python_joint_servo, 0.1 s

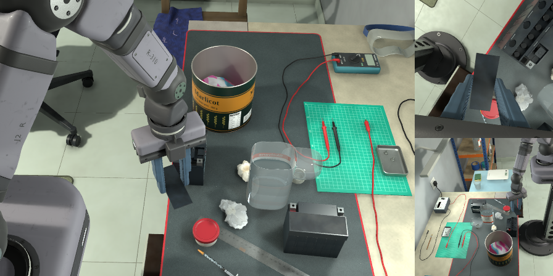R joints -56 34 118 -1 28 121, 268 305 102, 1 0 -100, 90 43 0, 40. Torso joints 837. Camera 350 -244 861, -2 66 -75, 100 3 1
arm.servo_j([-0.976, 0.591, 2.060, -0.009, 0.489, 2.106])
arm.gripper.move(0.040)
torso.move(0.837)

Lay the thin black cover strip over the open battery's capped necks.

arm.servo_j([-0.976, 0.575, 2.042, 0.001, 0.515, 2.141])
arm.gripper.move(0.035)
